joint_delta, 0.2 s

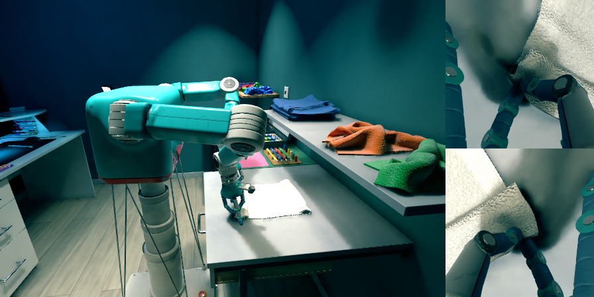R joints 86 40 -111 122 58 -61 -76, 341 -146 781, 16 -1 -99, -98 -12 -16, 0, tips 0 -6 124, 80 0 120, 0 8 124, -76 0 122. L joints 96 24 -117 110 -112 50 100, 360 69 780, 16 -1 -99, 95 -26 16, 0, tips 0 10 121, 80 0 121, 0 -3 125, -79 0 121. Torso joints 435. Base. Camera 267 -899 1298, 4 94 -33, 100 -5 -3

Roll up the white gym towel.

R504506500515515507485499t500531474i503500497m500461461r500500500 L500503508523512512519500t500475481i504500497m500539458r500500500 B500500500
